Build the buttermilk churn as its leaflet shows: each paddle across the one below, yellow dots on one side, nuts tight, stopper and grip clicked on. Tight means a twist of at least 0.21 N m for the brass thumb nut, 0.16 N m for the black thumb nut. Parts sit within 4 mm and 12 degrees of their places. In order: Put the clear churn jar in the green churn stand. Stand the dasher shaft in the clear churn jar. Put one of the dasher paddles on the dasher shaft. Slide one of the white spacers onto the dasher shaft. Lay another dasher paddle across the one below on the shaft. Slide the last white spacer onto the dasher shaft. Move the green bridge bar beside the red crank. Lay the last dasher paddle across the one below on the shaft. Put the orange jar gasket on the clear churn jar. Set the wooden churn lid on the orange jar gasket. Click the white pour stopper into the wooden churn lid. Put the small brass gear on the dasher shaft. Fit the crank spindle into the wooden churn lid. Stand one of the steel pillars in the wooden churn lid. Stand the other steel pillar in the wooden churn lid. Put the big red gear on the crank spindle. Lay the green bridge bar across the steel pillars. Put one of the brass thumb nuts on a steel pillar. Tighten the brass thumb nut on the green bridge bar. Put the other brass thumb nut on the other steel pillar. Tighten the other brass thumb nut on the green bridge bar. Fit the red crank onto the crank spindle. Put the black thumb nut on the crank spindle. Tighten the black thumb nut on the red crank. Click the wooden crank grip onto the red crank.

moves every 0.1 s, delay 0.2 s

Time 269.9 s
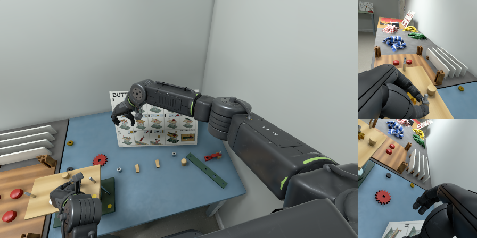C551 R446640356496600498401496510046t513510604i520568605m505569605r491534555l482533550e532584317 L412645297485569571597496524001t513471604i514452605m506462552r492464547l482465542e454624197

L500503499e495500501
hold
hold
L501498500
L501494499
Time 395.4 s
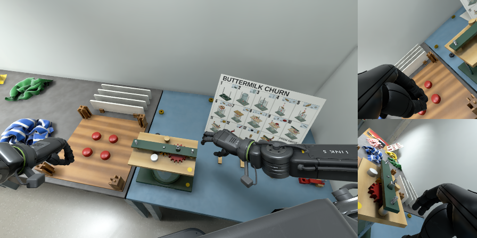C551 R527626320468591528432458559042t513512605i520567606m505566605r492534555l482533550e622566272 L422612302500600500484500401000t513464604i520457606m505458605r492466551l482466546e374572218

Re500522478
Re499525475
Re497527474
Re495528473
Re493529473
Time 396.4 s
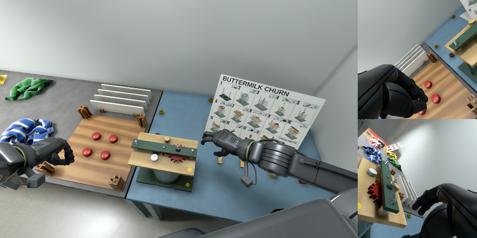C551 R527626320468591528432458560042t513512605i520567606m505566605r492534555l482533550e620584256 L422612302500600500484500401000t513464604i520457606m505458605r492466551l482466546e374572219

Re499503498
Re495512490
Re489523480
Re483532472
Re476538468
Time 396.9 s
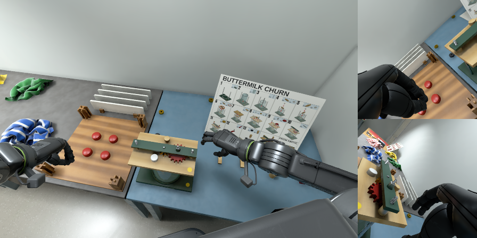C551 R527626320468591528432458560042t513512605i520567606m505566605r492534555l482533550e618587253 L422612302500600500484500401000t513464604i520457606m505458605r492466551l482466546e374572219

Re469542465
Re461545464
Re452546464
Re443546466
Re434545469
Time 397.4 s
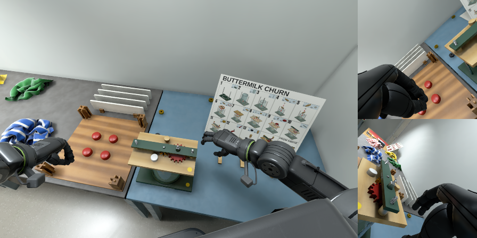C551 R527626320468591528432458560042t513512605i520567606m505566605r492534555l482533550e609600242 L422612302500600500484500401000t513464604i520457606m505458605r492466551l482466546e374572219

Re426542474
Re422537481
Re441524489
hold
hold
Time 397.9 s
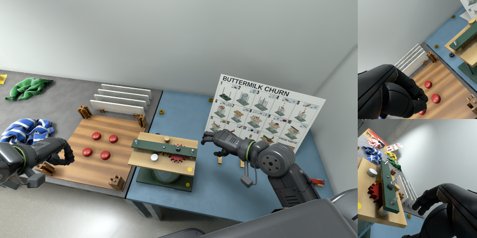C551 R527626320468590528432457559042t513512605i520567606m505566605r492534555l482533550e577621228 L422612302500600500484500401000t513464604i520457606m505458605r492466551l482466546e374572219

hold
hold
hold
hold
B504497496
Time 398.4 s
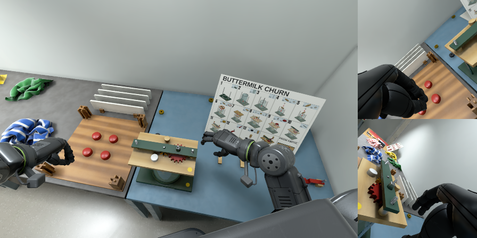C551 R527626320468591528432458560042t513512605i520567606m505566605r492534555l482533550e574622228 L422612302500600500484500401000t513464604i520457606m505458605r492466551l482466546e374572219

B512490488
B521482478
B530474469
B537467461
B544461454
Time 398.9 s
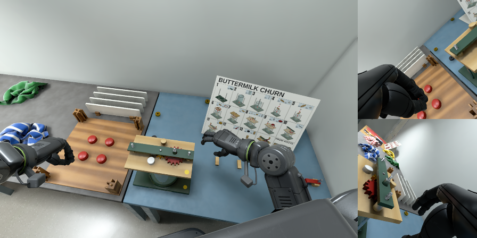C551 R528626321468590529432457559042t513512605i520567606m505566605r492534555l482533550e576622230 L423612303501600500484500401000t513464604i520457605m505458605r492466551l482466546e376573221

B548457449
B551455446
B551454445
B551454446
B549456448
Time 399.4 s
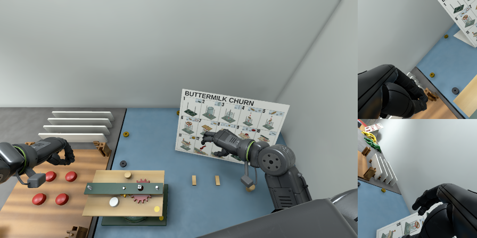C551 R527626320468591528432458560042t513512605i520567606m505566605r492534555l482533550e576622230 L423612302500600500484500401000t513464604i520457606m505458605r492466551l482466546e376572224

B545459452
B540465458
B533471466
B524479475
B515487484
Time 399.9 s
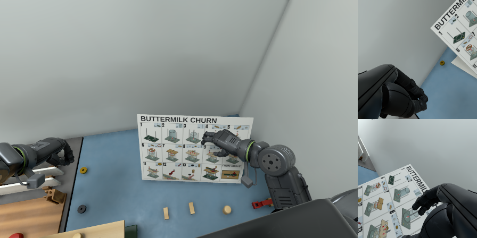C552 R527626319468591528432458560042t513512605i520567606m505566605r492534555l482533550e574621227 L422612301500600499484499401000t513464604i520457606m505458605r492466551l482466546e374572220

hold
hold
hold
hold
hold
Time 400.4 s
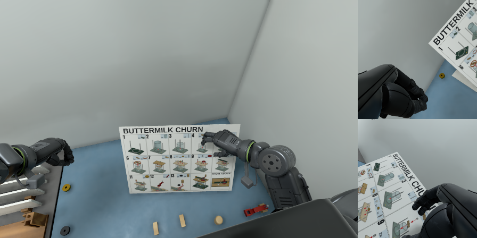C551 R527626320468590528432457559042t513512605i520567606m505566605r492534555l482533550e574621228 L423612302500600500484500401000t513464604i520457606m505458605r492466551l482466546e374572218

hold
hold
hold
hold
hold
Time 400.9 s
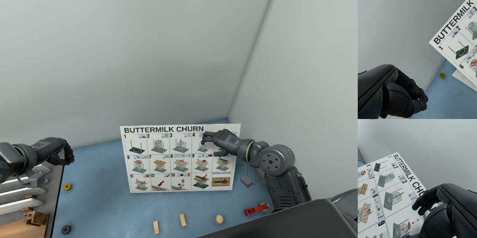C551 R527626320468591528432458560042t513512605i520567606m505566605r492534555l482533550e574622228 L422612302500600499484500401000t513464604i520457606m505458605r492466551l482466546e374572218

hold
L501497500
L502488502500501500500t501499499i500499500m501499500r500500501l500500501
L504481507501503501500t500510501i501490501m501489501r500500502
L508496518501507502500t500521501i501482501m501483501r500500503l500500502
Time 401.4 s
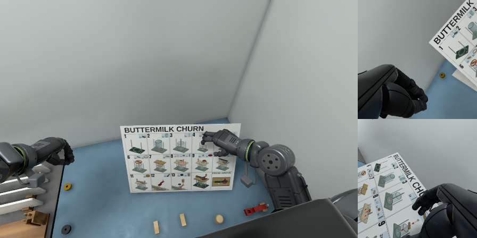C551 R527626320468591528432458560042t513512605i520567606m505566605r492534555l482533550e574622228 L423611302500600500484500401000t513464604i520457606m505457605r492466551l482466546e374572219

L512520530502511504500t499524500i501480500m500481500l500500502
L515541538502514505500i499484499m500484499
L516549541503515505500r500500502l500500501
L517552541504515505500t500503500m500495500l500500501
L517552540504515505500i500499500
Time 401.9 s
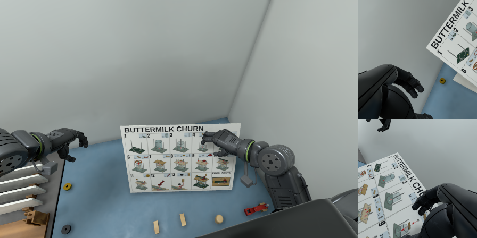C551 R527626320468591528432458560042t513512605i520567606m505566605r492534555l482533550e574622228 L426617313497600501472500404039t512487605i520435606m506436605r492466554l482466548e378583227

L517552540504515506500r500501501
L516552540504515506500
L516552541504515506500
L516552541504515505500
L516552541504515505500l501501501
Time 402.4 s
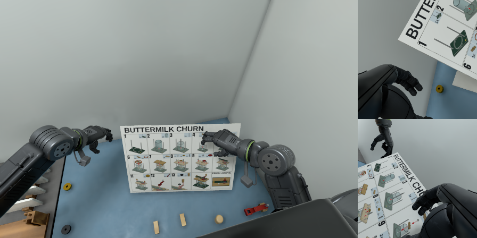C551 R527626320468591528432458560042t513512605i520567606m505566605r492534555l482533550e574622228 L432639330490599507452501413043t512489605i520433605m506433605r492466556l482466549e388598241

L516552540504515505500
L515552539504515505500
L515549538504515505500
L512542533503513505500
L510533526503510504500
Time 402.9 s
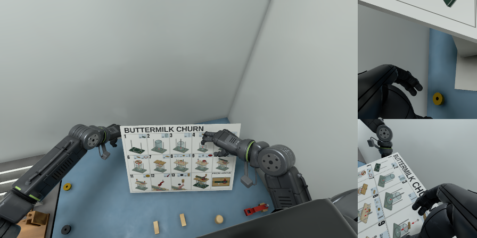C551 R527626320468591528432458560042t513512605i520567606m505566605r492534555l482533550e574622228 L438661347486598514433501425043t512489605i520433606m506433605r492467556l482467550e401605255

L506521516
hold
hold
hold
hold
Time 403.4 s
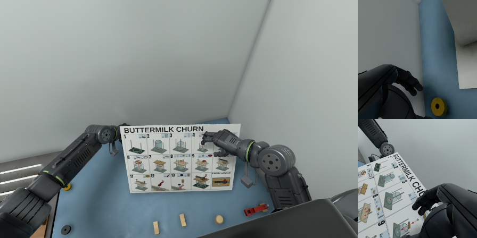C551 R527626320468591528432458560042t513512605i520567606m505566605r492534555l482533550e574621227 L442672356484597518426500433043t512489605i520433606m506433605r492467556l482467550e413606266

hold
L500508499
L500515499500501501500
L500520499
L501519499
L501518499
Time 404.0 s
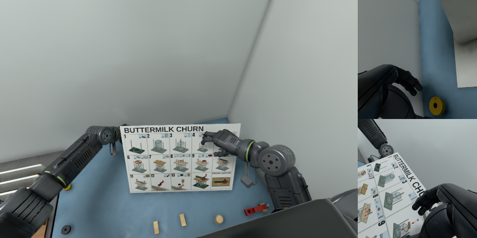C551 R527626320468591528432458560042t513512605i520567606m505566605r492534555l482533550e574622228 L441675356484597518425500433043t512489605i520433606m506433605r492467556l482467550e415606267

L501516499t500497500i500503500m500503500
L500511499t500495500i500505500m500505500
Lt500495500i500505500m500505500
Lt500495500i500506500m500505500
Lt500495500i500506500m500505500
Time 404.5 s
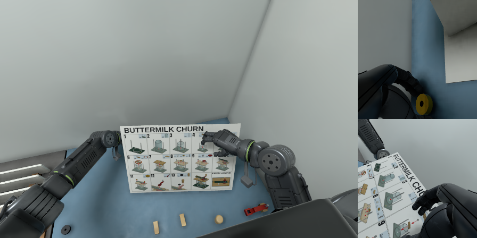C551 R527626320468591528432458560042t513512605i520567606m505566605r492534555l482533550e574622228 L442682356483597518425499434037t512486605i520436606m506436605r492467556l482467550e419607269

Lt500495500i500506500m500505500
Lt500495500i500506500m500505500
Lt500497500i500506500m500505500
Li500502499m500501499
Lt501493498i499504499m500502499r500499499l500500499
